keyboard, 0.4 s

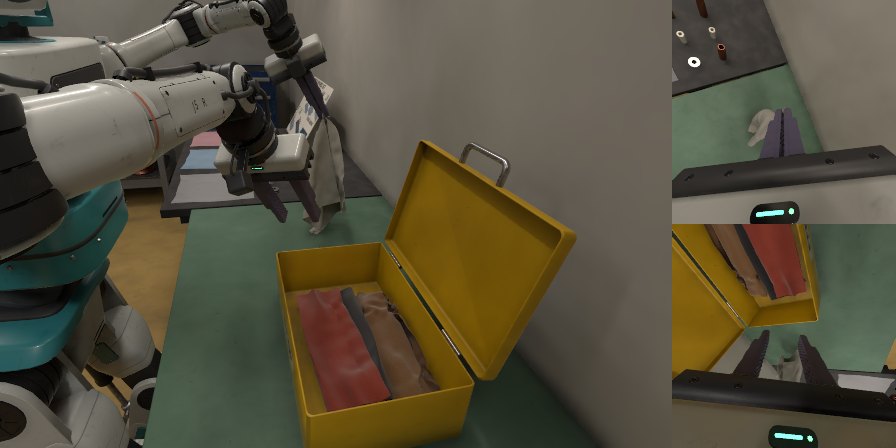R -57 293 597, 28 83 48, -95 17 26, 50. L -28 196 967, 42 84 34, 90 -43 -4, 3. Base. Camera 511, 1 46 89, 100 -3 0

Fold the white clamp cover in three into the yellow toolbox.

R> a14 f4 w33 i6 e2 L> a6 r20 s10 i9 e7 j3 x2
